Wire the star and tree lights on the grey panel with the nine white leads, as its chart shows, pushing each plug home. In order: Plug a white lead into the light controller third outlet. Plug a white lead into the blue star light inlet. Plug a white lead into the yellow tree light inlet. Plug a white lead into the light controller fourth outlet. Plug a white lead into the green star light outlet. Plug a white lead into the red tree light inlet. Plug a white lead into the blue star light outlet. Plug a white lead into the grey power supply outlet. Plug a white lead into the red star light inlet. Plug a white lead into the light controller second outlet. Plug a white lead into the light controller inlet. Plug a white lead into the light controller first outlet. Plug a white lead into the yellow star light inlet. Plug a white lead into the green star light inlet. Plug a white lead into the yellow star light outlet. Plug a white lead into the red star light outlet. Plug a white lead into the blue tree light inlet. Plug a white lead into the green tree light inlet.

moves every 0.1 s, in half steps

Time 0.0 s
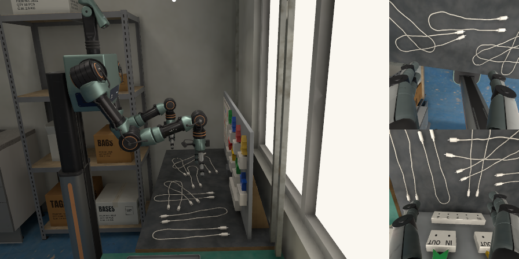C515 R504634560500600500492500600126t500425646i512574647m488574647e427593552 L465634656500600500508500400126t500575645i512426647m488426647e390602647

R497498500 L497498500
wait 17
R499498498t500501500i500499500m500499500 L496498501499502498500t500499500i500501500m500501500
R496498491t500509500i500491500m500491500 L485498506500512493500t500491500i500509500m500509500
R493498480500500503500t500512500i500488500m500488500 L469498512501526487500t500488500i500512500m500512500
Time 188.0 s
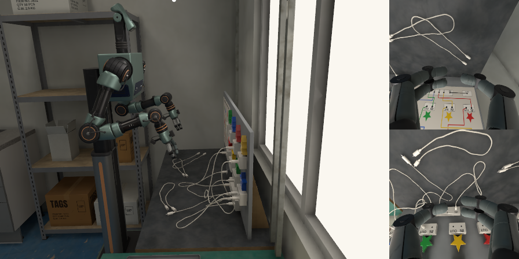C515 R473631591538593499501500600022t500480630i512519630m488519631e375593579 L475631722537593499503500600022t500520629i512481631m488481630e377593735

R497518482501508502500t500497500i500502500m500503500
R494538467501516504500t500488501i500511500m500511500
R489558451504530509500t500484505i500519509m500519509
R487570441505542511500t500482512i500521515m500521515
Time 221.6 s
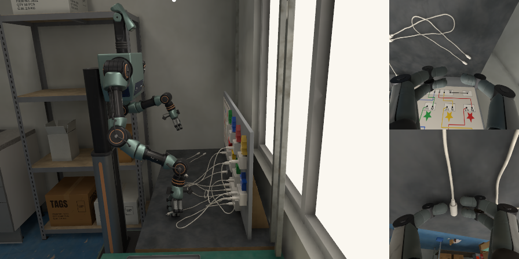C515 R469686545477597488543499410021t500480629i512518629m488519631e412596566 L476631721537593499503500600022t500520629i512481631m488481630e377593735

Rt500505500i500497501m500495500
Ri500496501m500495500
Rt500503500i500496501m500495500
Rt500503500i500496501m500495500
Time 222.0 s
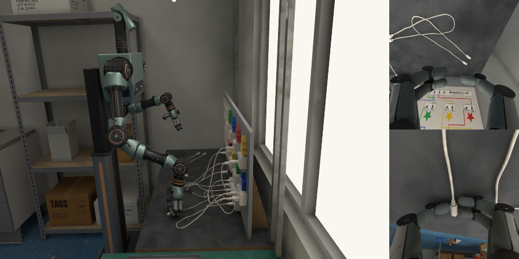C515 R469686545477597488543499410013t500484629i512515629m488515631e412596566 L476631721537593499503500600022t500520629i512481631m488481630e377593735

Rt500503500i500497501m500495500
Rt500503500i500496501m500495500
Rt500498500m500500499
Ri500496501m500501499
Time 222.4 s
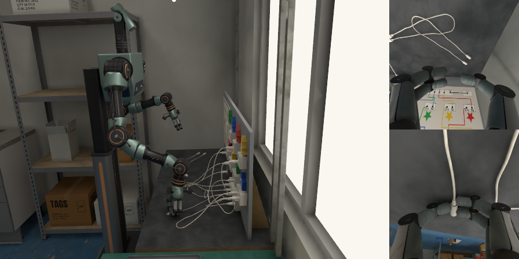C515 R469686545477597488543499410007t500486630i512511630m488511631e412596566 L476631721537593499503500600022t500520629i512481631m488481630e377593735

Rt500504498i500499500m500496498
Rt500513493i500494497m500489495
Rt500519487i500490493m500484491
Rt500520486i500487492m500482490
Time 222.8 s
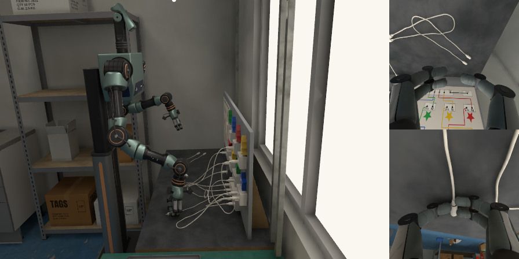C515 R469686545477597488543499410005t500487629i512509629m488511631e412596566 L476631721537593499503500600022t500520629i512481631m488481630e377593735

R498492501i500487492m500482489
R497484500m500481489
R497472500t500519486m500482489
R498464501t500516489i500490494m500484491
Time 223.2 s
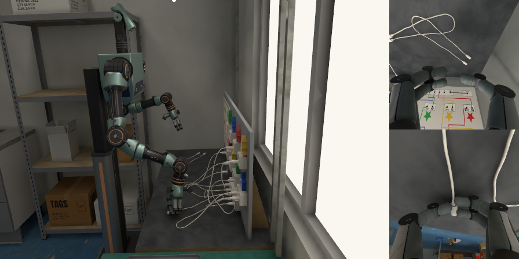C515 R469683545477597488543499410005t500488630i512508629m488511631e410595565 L476631721537593499503500600022t500520629i512481631m488481630e377593735

R498458501t500515490i500491495m500485492
R497460500
R498476501
hold
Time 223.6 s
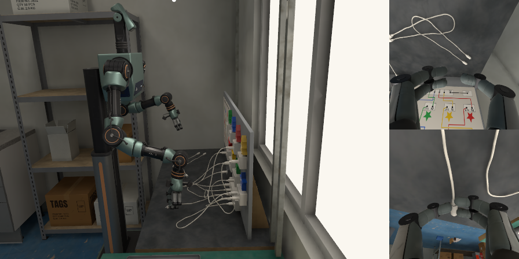C515 R469676545477597488544499410005t500488630i512508629m488511631e408594562 L476631721537593499503500600022t500520629i512481631m488481630e377593735

hold
R498498501
R493496500
R468492501503498500500
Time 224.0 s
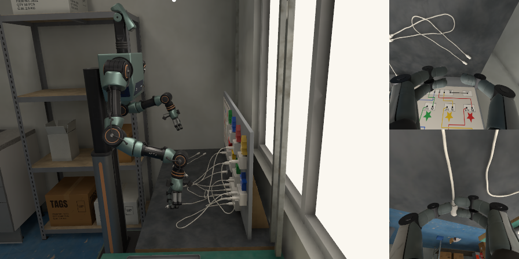C515 R469676545477597488543500410005t500488630i512508629m488511631e407594562 L476631721537593499503500600022t500520629i512481631m488481630e377593735

R444486501503490500500
R422478504505470504500
R418470510510448507500
R435458520513434511500
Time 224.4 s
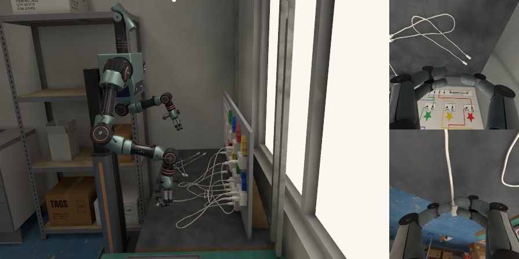C515 R455672546477596487560504420005t500488630i512508629m488511631e394589556 L476631721537593499503500600022t500520629i512481631m488481630e377593735

R462450530511430515500t500517488i500489494m500483491
R493450535506430515500t500519486i500487492m500482489
R511452536503430518500t500520484i500486491m500480488
R525456534500430517500
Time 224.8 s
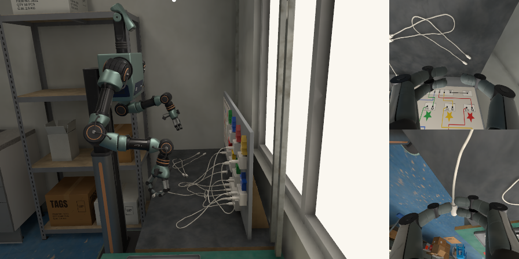C515 R452662552475595480590515459004t500488630i512508630m488511632e389589558 L476631721537593499503500600022t500520629i512481631m488481630e377593735

R529460531498432518500t500519486i500487492m500481489
R534464530496430518500t500517487i500489493m500483490
R534468530496430518500t500516489i500490494m500484491
R535470529494430516500t500517487i500489493m500483490
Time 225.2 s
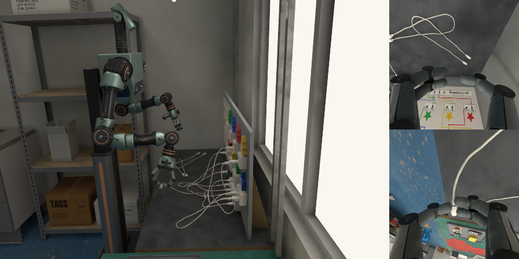C515 R458655558477591467596527505004t500488630i512508630m488511632e393597572 L476631721537593499503500600022t500520629i512481631m488481630e377593735

R539472526493430515500t500517488
R539476524493430515500t500516489i500490494m500484491
R541478522492430513500
R545482522489430513500
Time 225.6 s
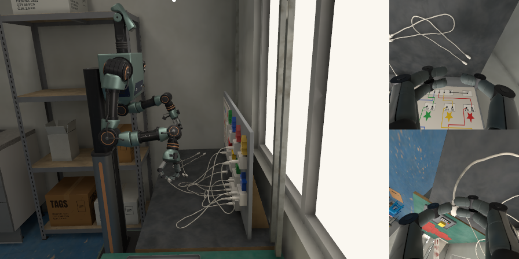C515 R467650562487588454580537548004t500488630i512508630m488511632e395601588 L476631721537593499503500600022t500520629i512481631m488481630e377593735

R548484522485428511500t500517488i500489493
R550488521482426506500t500516489i500490494
R548490519479426498500t500517487i500488493m500483490
R549492517479424491500t500519486i500487492m500481489
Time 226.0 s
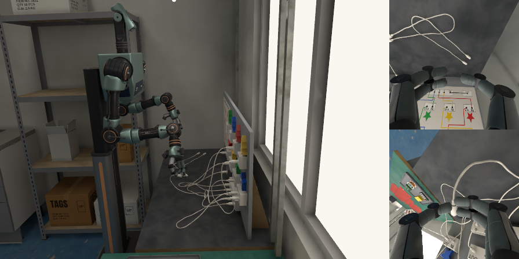C515 R478647566510581443545547575004t500488630i512508630m488511632e393601602 L476631721537593499503500600022t500520629i512481631m488481630e377593735

R553494516478422486500t500521484i500485491m500480488
R563496516479420481500m500480487
R574496518482424478500m500479487
R587494521489444481500i500485490
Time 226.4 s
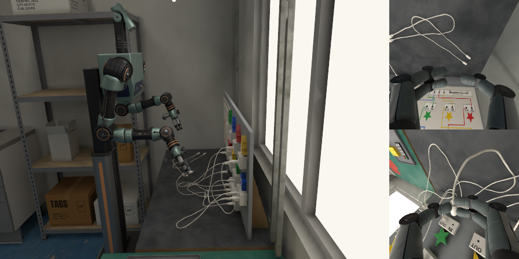C515 R492646570549570447508557582004t500488630i512508630m488511632e384599603 L475631721537593499503500600022t500520629i512481631m488481630e377593735

R601494524496464484500
R608492523499482486500t500520485i500486491m500480488
R606494517t500521484
R599496493500504507500t500521483i500485490m500479487
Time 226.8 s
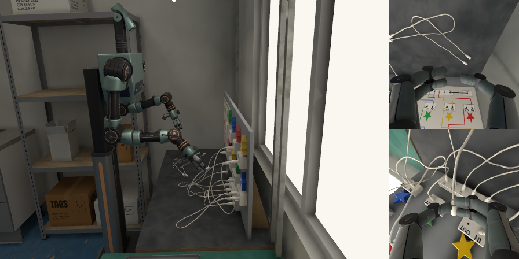C515 R513644574563563455499559581004t500488631i512508630m488511632e397601602 L476631721537593499503500600022t500520629i512481631m488481630e377593735

R584500466502516523500
R559504445501528539500
R533506439499534547500
R513506439499528540500
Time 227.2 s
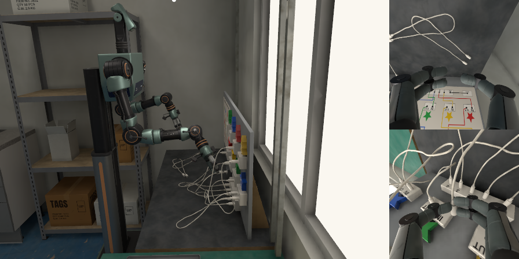C515 R526646565538575446499559581004t500488631i512508630m488511632e424601597 L476631721537593499503500600022t500520629i512481631m488481630e377593735

R503504446500518524500
R496502464501510512500t500520485i500486491m500480488
R495500486501504504500t500517488i500489493m500483490
hold
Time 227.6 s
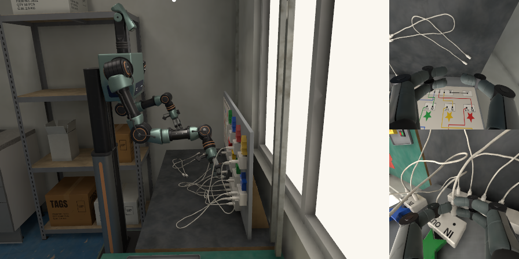C515 R526647557524579444499558581004t500488631i512508630m488511632e432598592 L476631721537593499503500600022t500520629i512481631m488481630e377593735

R498498501
hold
hold
R513496501
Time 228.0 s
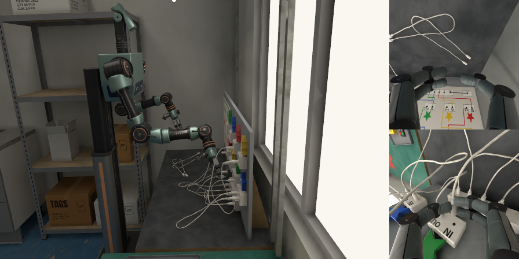C515 R526647557524579444499558581004t500488631i512508630m488511632e433598592 L476631721537593499503500600022t500520629i512481631m488481630e377593735

R526496501499502498500
R530496501
R527498500
R520496500
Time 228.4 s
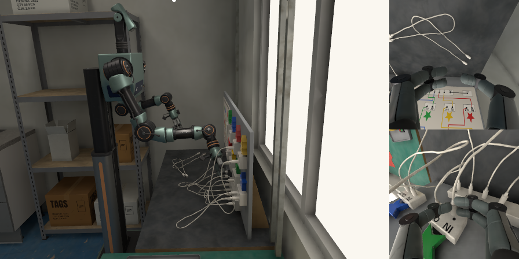C515 R532647557524579443500559581004t500488631i512508630m488511632e438596593 L476631721537593499503500600022t500520629i512481631m488481630e377593735

R513496501
R509496499
R509498499
R513498501
